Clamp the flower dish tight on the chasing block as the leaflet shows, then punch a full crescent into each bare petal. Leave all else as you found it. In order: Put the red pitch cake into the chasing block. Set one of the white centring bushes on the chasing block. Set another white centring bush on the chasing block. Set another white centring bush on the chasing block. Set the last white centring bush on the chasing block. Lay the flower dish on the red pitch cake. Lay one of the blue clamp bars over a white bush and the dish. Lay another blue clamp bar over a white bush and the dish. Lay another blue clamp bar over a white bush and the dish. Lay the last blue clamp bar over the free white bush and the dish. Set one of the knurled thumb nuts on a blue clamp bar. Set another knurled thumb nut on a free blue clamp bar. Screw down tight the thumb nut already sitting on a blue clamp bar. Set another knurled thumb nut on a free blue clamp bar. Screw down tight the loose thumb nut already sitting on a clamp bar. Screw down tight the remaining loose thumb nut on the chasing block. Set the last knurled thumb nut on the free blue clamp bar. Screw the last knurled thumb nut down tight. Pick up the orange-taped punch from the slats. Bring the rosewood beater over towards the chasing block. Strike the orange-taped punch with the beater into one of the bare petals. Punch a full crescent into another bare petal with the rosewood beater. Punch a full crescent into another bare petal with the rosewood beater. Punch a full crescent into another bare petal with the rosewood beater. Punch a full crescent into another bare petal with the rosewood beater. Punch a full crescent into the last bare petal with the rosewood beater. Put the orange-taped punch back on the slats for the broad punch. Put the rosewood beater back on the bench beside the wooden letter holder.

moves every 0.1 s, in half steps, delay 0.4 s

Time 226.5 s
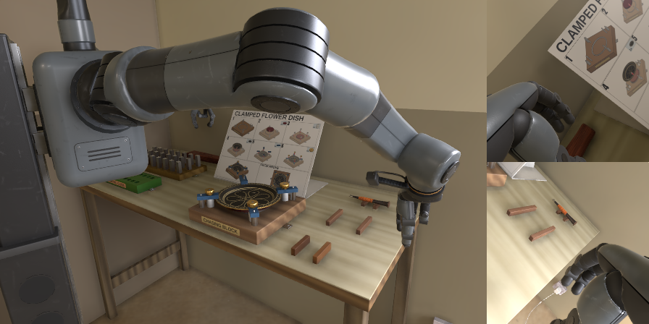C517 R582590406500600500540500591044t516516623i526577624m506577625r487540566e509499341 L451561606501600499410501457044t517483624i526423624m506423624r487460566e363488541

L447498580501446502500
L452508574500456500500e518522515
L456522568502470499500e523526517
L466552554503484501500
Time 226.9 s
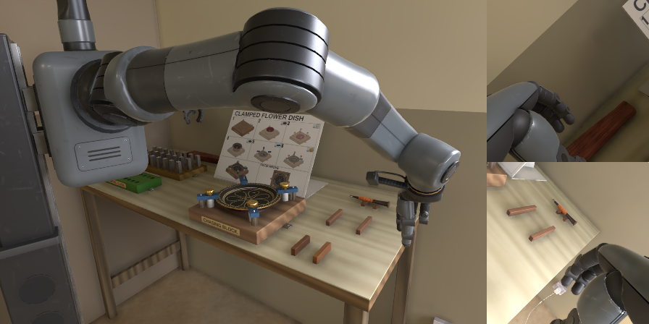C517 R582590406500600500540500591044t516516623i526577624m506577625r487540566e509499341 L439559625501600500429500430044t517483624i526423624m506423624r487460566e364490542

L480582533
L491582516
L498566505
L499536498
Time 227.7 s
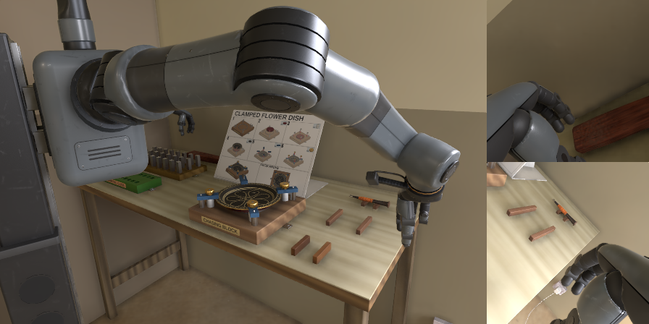C517 R582590406500600500540500591044t516516623i526577624m506577625r487540566e509499341 L426577644501600500453500412044t517483624i526423624m506423624r487460566e372503548

hold
L501500497
hold
hold
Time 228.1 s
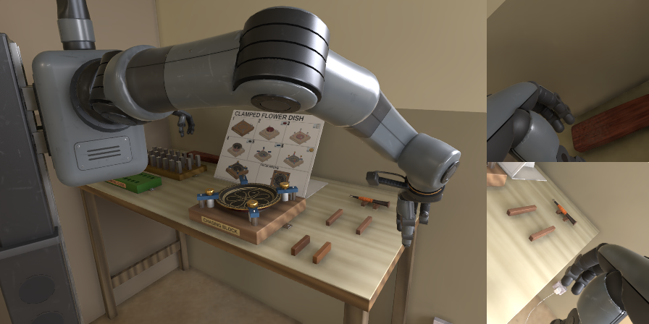C517 R582590406500600500540500591044t516516623i526577624m506577625r487540566e509499341 L426578644500600500453500412044t517483624i526423624m506423624r487460566e371504548

hold
B501500501
B510500511
B525501527
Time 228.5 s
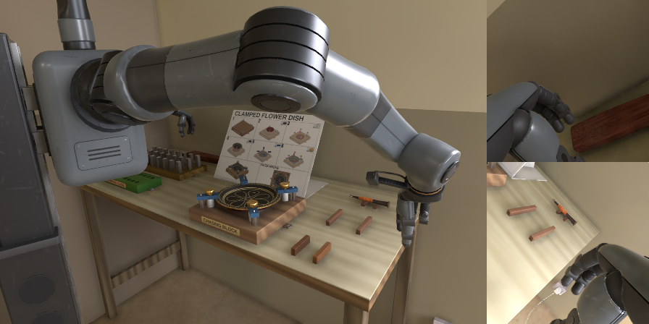C517 R582590406500600500540500591044t516516623i526577624m506577625r487540566e509499341 L427578644500600500453500412044t517483624i526423624m506423624r487460566e371504548

R505504507 L503504503 B539502544
L505510509 B546502552
B544502547
B533501535
B516501517
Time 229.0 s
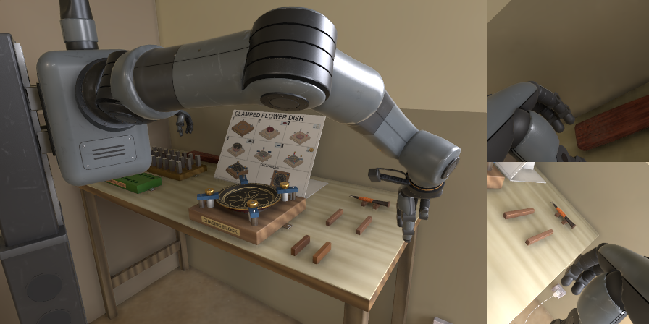C517 R586589413501600500538499593044t516516623i526577624m506577625r487540566e515499346 L423576646501600501456501410044t517483624i526423624m506423624r487460566e371504549

R492492484 L496488489
hold
hold
hold
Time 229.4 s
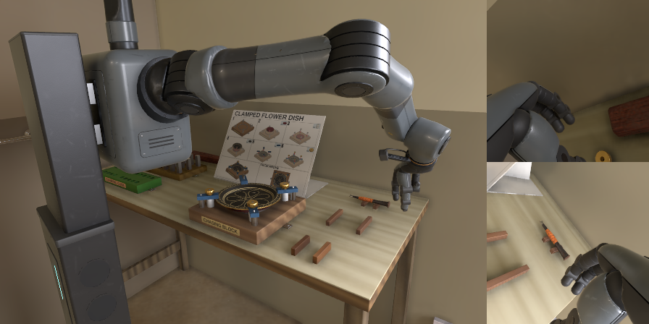C517 R601591452500600499524501597044t516516623i526577624m506577625r487540566e540499373 L407579659500600499469499405044t517483624i526423624m506423624r487460566e368504553

L505510509
hold
hold
hold
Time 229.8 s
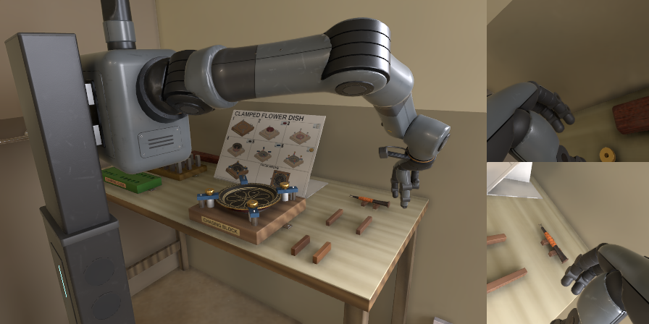C517 R600589449501600500524500597044t516516623i526577624m506577625r487540566e540499374 L406576657501600501469501405044t517483624i526423624m506423624r487460566e369504554

hold
R501480502 L503528503t500501499i500499500m500498500 B500500500
R501460504 L504558505
R501452502 L504580505t500501500i500499500
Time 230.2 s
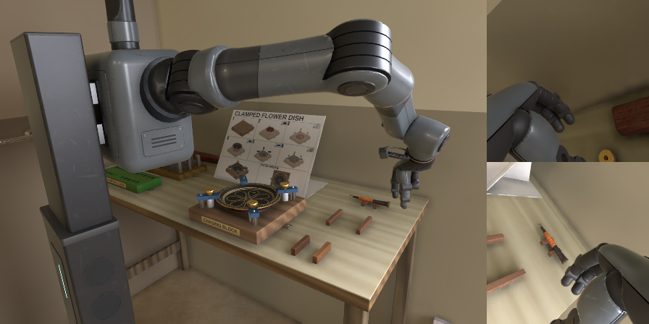C517 R601590451500600500524500597044t516516623i526577624m506577625r487540566e540499374 L407578658500600500469500405044t517483624i526423624m506423624r487460566e369504554

R499458498 L504588505
R499476498 L503578503
L503558503
L503528501
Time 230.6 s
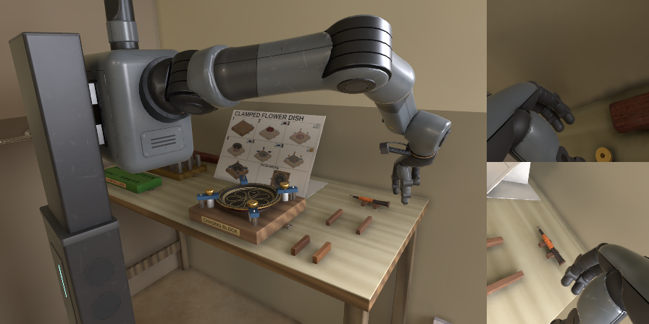C517 R601586451500600500524500597044t516516623i526577624m506577625r487540566e539498373 L407583658500600500469500405045t517484623i526422624m506422624r487460566e370507554

L500508500
hold
hold
L500516500t500498500i500502500m500502500
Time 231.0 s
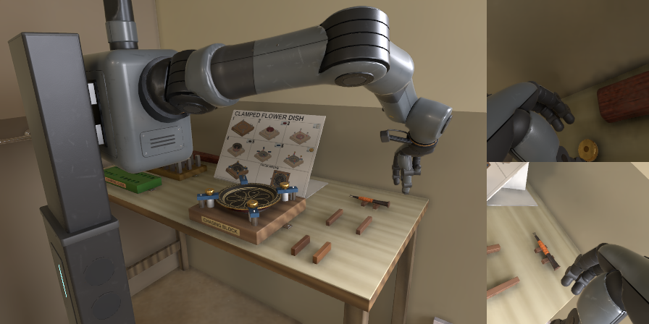C517 R601580451500600500524500597044t516516623i526577624m506577625r487540566e538496371 L408599659501600500469500405046t517485624i526422624m506421624r487460566e376518556

L499532503500502500500t500496500i500501500m500501500
L499536503t501492499i500503500m500503500r500499498
L498530501t500499500i500501500m500501500r500500501
L499528498m500501500r500500501
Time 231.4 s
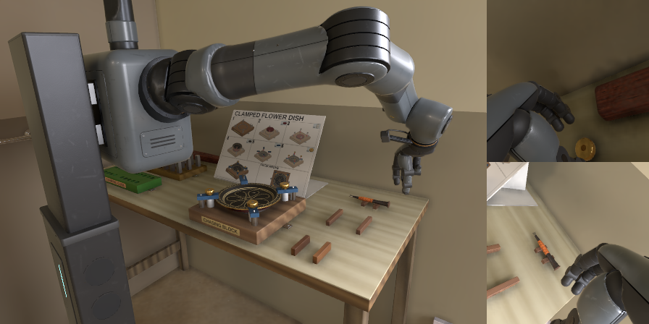C517 R601580451500600500524500597044t516516623i526577624m506577625r487540566e538496371 L408601659501600500469500405046t517485624i526422624m506421624r487460566e376519556

L500524500
L500516500
hold
hold
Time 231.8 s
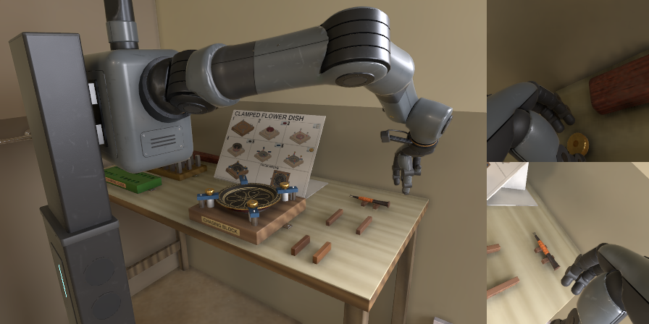C517 R601580451500600500524500597044t516516623i526577624m506577625r487540566e538496371 L408607659501600500468500405038t517479623i526424624m506424624r487460565e379524557

Lt500497500i500502500m500502500
Lt500492500i499508500m500508500
Lt500488500i499511500m500511500
Lt500489500i499511500m500512500
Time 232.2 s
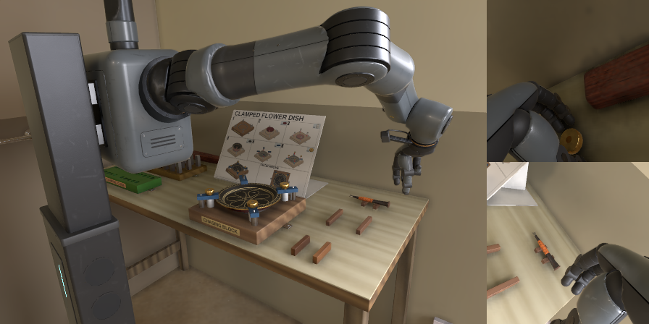C517 R601580451500600500524500597044t516516623i526577624m506577625r487540566e538496371 L408611659501600500468500405041t517482624i526424624m506424624r487460567e381526557

Lt500498499i500501500m500501500
Lt501494498i500501499m500499499r500500498
Lt501490497i500503498m500501498r500500497
Lt501493498i500503499m500502499
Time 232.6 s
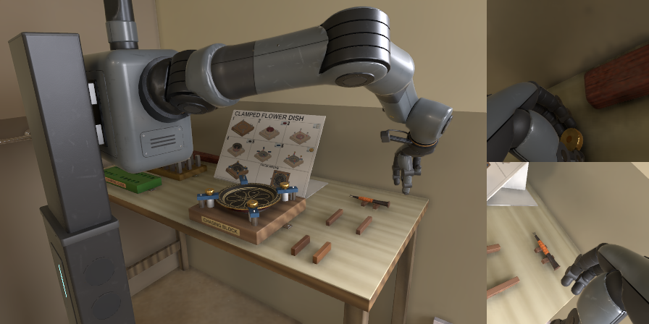C517 R601580451500600500524500597044t516516623i526577624m506577625r487540566e538496371 L407611659501600500468500405025t517474624i525432625m506432624r487460567e381526557

Lt501493498i500506499m500504499r500500497
Lr500500497
Lt501493499r500500497
Lr500500497
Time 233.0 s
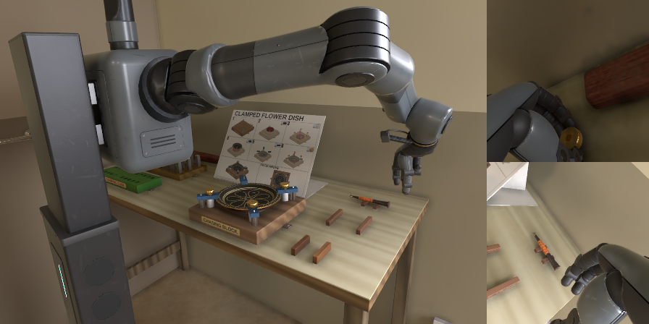C517 R601580451500600500524500597044t516516623i526577624m506577625r487540566e538496371 L407611659501600500468500405023t517472623i525431624m506432624r487460565e381526557

hold
L500494500r500499497
L500468500
L501436497
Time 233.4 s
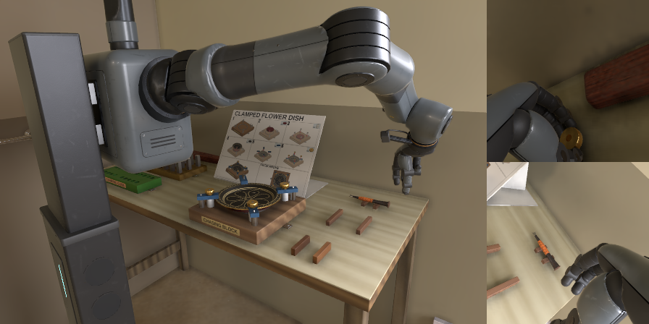C517 R601580451500600500524500597044t516516623i526577624m506577625r487540566e538496371 L407611659501600500468500405023t517473623i525432625m506434624r487460561e381526557

L506412487m500502500r500499499e454428495
L515408471500502500500e449418486
Re499502498 L529426450500512500500t501490498i500506499m500503499r500499499e451422481
L542452432500526500500t501489497m500504498r500499499
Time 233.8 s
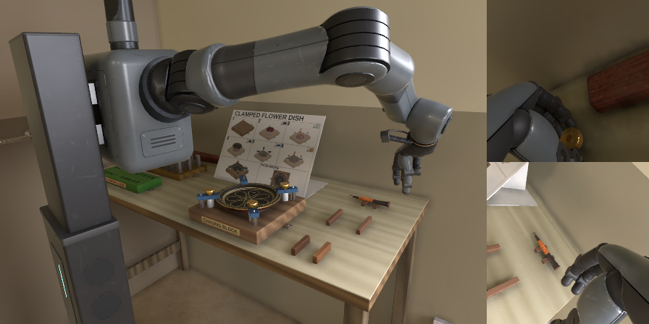C517 R601580451500600500524500597044t516516623i526577624m506577625r487540566e538496371 L408606660501600500468500405023t517473623i525432625m506434624r487459558e380525557

L550472419499540498500i499507498
L554484413497548499500t502488497i499509498m500505499
L556488411498548501500
L558490406500546500500m500505499
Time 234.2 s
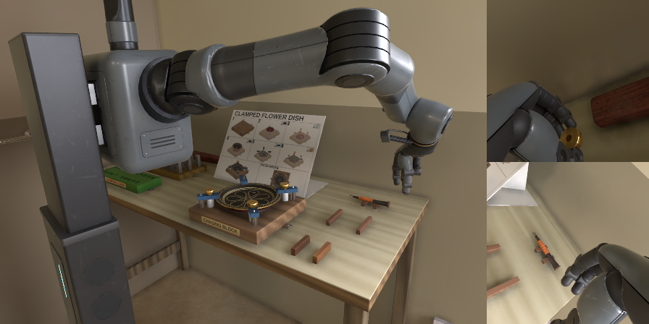C517 R601580451500600500524500597044t516516623i526577624m506577625r487540566e538496371 L412589652500600501462501407023t517472623i525432625m506433624r487458557e369509554

L559492403500544500500
L561492402497544499500
L562492404497542499500
L561492407498542501500
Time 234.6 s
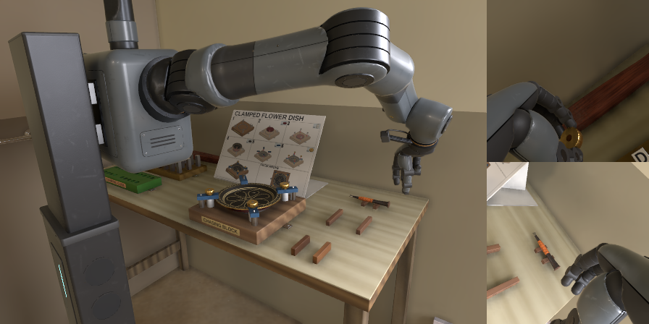C517 R601580451500600500524500597044t516516623i526577624m506577625r487540566e538496371 L423586633500600501434501425022t517472623i525432625m506434624r486457556e363498549

L560492405500542500500
L560492405499542498500
L560492405497542499500
L561490407498544501500
